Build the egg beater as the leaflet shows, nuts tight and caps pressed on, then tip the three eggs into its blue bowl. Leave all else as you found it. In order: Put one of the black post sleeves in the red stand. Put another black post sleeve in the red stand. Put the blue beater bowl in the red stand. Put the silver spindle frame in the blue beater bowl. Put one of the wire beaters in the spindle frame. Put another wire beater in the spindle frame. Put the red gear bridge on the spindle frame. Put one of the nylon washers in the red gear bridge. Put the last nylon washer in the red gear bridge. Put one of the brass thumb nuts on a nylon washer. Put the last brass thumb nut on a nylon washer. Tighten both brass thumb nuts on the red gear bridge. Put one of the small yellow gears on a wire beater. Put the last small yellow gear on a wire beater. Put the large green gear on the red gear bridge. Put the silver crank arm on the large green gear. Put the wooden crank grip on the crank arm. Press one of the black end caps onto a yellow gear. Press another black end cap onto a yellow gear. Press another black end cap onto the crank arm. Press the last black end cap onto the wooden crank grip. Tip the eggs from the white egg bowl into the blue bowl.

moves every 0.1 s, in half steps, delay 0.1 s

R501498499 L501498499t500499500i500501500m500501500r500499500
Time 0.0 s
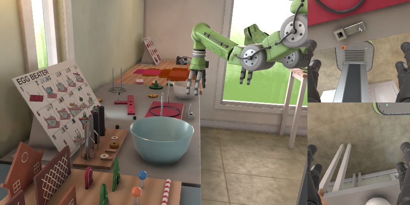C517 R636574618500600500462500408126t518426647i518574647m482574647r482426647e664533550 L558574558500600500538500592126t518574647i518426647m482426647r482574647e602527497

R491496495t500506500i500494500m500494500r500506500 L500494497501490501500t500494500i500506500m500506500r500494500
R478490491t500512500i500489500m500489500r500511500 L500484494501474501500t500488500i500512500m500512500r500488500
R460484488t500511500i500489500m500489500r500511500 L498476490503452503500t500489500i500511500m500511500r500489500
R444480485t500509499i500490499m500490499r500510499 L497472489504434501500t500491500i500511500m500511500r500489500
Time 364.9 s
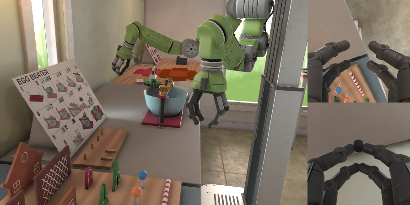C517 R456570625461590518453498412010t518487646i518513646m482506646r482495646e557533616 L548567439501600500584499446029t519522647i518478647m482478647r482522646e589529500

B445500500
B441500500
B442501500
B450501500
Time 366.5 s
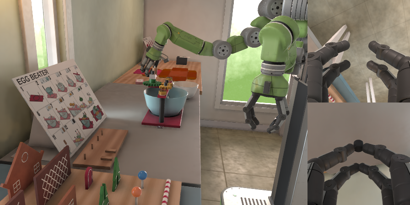C517 R496569619461590518453498412010t518487646i518513646m482506646r482495646e594533611 L588567433500600500584500446029t519522647i518478647m482478647r482522646e627529494

R509482487
R522458469500504500500
R533436449500518500500
R539426435499534499500
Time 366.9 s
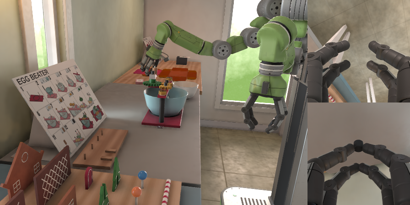C517 R497566616461590519452498412010t518487646i518513646m482506646r482495646e595533609 L587567433500600500584500446029t519522647i518478647m482478647r482522646e627529494

R544420427496546499500
R545422422496550496500
R542432417497544497500
R538442416497532497500
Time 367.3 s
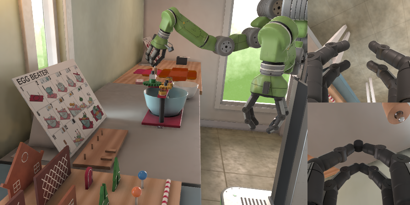C517 R505550601468591527430496429010t518487646i518513646m482506646r482495646e593526600 L587567433500600500584500446029t519522647i518478647m482478647r482522646e627529494

R532458432499518499500
R523470451
R513486474
hold
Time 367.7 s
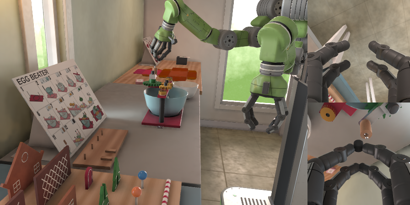C517 R511541587473591531420496441010t518487646i518513646m482506646r482495646e593519591 L587567433500600500584500446029t519522647i518478647m482478647r482522646e627529494

hold
hold
R489506509
R475516513
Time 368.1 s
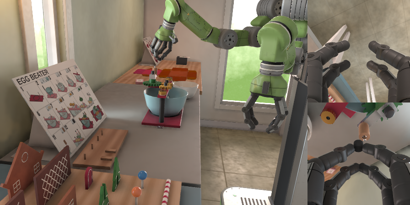C517 R512541586473591531420496441010t518487646i518513646m482506646r482495646e593518590 L587567433500600500584500446029t519522647i518478647m482478647r482522646e627529494

R471522514
R477524511
R488520508
R497516503
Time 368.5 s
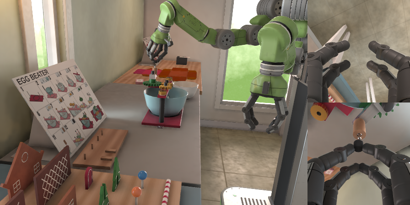C517 R506545588474592531420497441010t518487646i518513646m482506646r482495646e590519591 L587567433500600500584500446029t519522647i518478647m482478647r482522646e627529494

R503510503
R504508501
R504508501
R503508500
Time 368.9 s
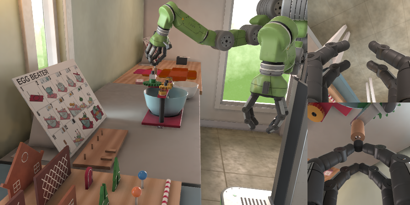C517 R505548588473591530420496441010t518487646i518513646m482506646r482495646e590520592 L587567433500600500584500446029t519522647i518478647m482478647r482522646e627529494

hold
hold
R507492501
R513478498
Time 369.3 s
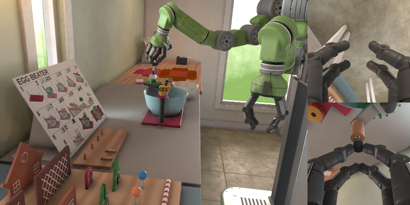C517 R505548588473591530420496441010t518487646i518513646m482506646r482495646e590521592 L587567433500600500584500446029t519522647i518478647m482478647r482522646e627529494

R520470496
R528470493
R531472493
R527476494
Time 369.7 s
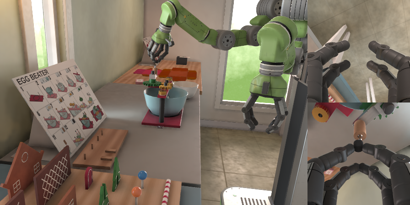C517 R509544587473591530420496440010t518487646i518513646m482506646r482495646e591519591 L587567433500600500584500446029t519522647i518478647m482478647r482522646e627529494

R517486499
hold
R501498501
hold
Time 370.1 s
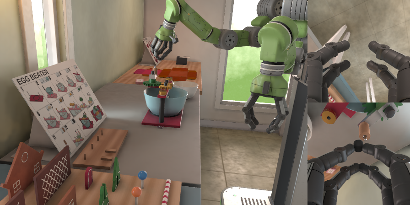C517 R512541586473591530420496441010t518487646i518513646m482506646r482495646e593519591 L587567433500600500584500446029t519522647i518478647m482478647r482522646e627529494

R501500501
R492506506
R482514511
R478520513
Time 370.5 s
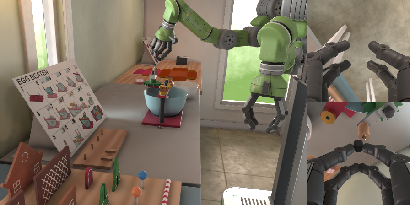C517 R511541586474591531420497441010t518487646i518513646m482506646r482495646e592519590 L587567433500600500584500446029t519522647i518478647m482478647r482522646e627529494

R481524510
R489522506
R500516503
R504512501
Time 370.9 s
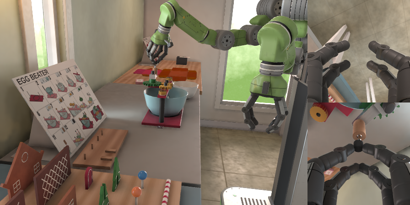C517 R507546587474592531420497441010t518487646i518513646m482506646r482495646e590520591 L587567433500600500584500446029t519522647i518478647m482478647r482522646e627529494

R504508501
R503506503
R503508503
hold
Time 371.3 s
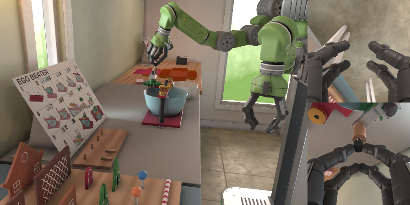C517 R507548587473591530420496441010t518487646i518513646m482506646r482495646e591521591 L587567433500600500584500446029t519522647i518478647m482478647r482522646e627529494

hold
hold
R506492500
R508480500
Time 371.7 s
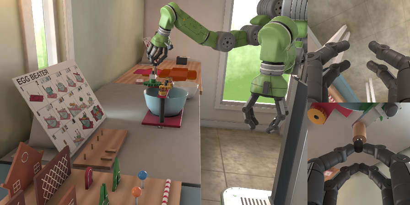C517 R507548587473591530420496441010t518487646i518513646m482506646r482495646e591522591 L587567433500600500584500446029t519522647i518478647m482478647r482522646e627529494

R515470498
R524468494
R527472494
R524476494
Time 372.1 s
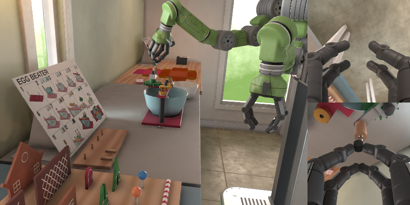C517 R509544586473591530420496440010t518487646i518513646m482506646r482495646e592520591 L587567433500600500584500446029t519522647i518478647m482478647r482522646e627529494

R514486496
R506494500
hold
R501498501499500499500
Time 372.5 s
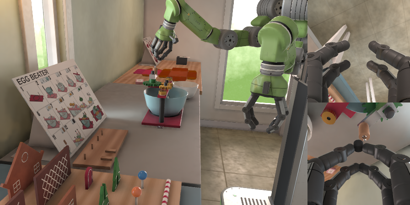C517 R512541585473591530420496441010t518487646i518513646m482506646r482495646e593519590 L587567433500600500584500446029t519522647i518478647m482478647r482522646e627529494

R503498503
hold
hold
hold
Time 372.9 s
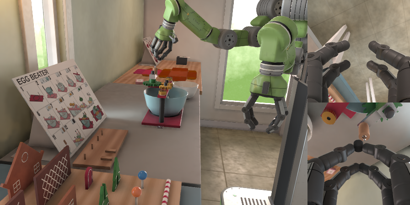C517 R512540586474592530420497441010t518487646i518513646m482506646r482495646e593519590 L587567433500600500584500446029t519522647i518478647m482478647r482522646e627529494

hold
R504498501
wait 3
R491506508
R480516514
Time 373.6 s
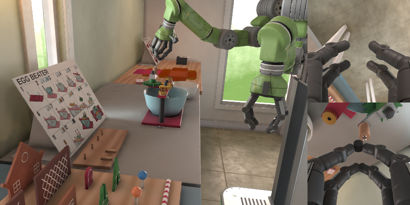C517 R512540585474592530420496441010t518487646i518513646m482506646r482495646e593519590 L587567433500600500584500446029t519522647i518478647m482478647r482522646e627529494

R477522514
R481526512
R491522508
R497514503
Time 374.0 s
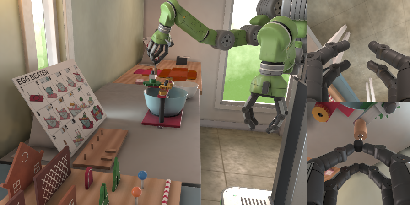C517 R507546588474592530420497441010t518487646i518513646m482506646r482495646e590520591 L587567433500600500584500446029t519522647i518478647m482478647r482522646e627529494

R503510500
R504508501
R504510501
R503508503
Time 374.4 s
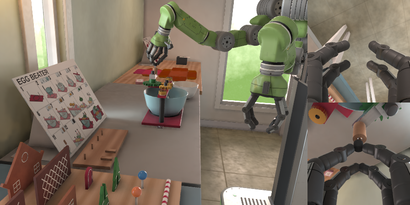C517 R507548588474592530420496441010t518487646i518513646m482506646r482495646e590521592 L587567433500600500584500446029t519522647i518478647m482478647r482522646e627529494

hold
hold
R504492501
R508478500
